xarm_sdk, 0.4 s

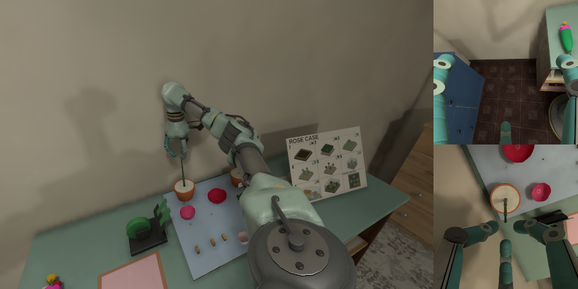R 513 -568 242, 0 1 -100, -9 100 1, 25, tips 0 -20 147, 18 11 146, -18 10 147. L 335 434 402, 73 -24 -64, -15 -97 19, 142, tips 0 82 147, 71 -41 147, -71 -41 147. Base. Head -61 31. Camera 69 -79 668, 42 -75 -51, -87 -49 0
right.set_servo_cartesian([513.4, -568.3, 241.7, 179.6, 0.1, -174.9])
right.set_gripper_position(150)
right.move_thumb(0.0, -20.0, 146.8)
right.move_index(18.1, 10.6, 146.4)
right.move_middle(-17.9, 10.3, 146.6)
left.set_servo_cartesian([334.8, 434.0, 401.9, 163.2, -48.2, 4.2])
left.set_gripper_position(850)
left.move_thumb(0.0, 82.0, 146.6)
left.move_index(71.1, -41.0, 146.5)
left.move_middle(-71.1, -41.0, 146.5)
base.move(0.0, 0.0, 0.0)
head.move(-60.6, 30.6)

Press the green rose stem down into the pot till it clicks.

right.set_servo_cartesian([513.2, -568.4, 241.5, 179.6, 0.1, -174.8])
right.set_gripper_position(64)
right.move_thumb(0.0, -11.8, 146.8)
right.move_index(11.7, 7.3, 146.5)
right.move_middle(-11.5, 6.0, 146.7)
left.set_servo_cartesian([334.7, 433.9, 402.0, 163.2, -48.2, 4.2])
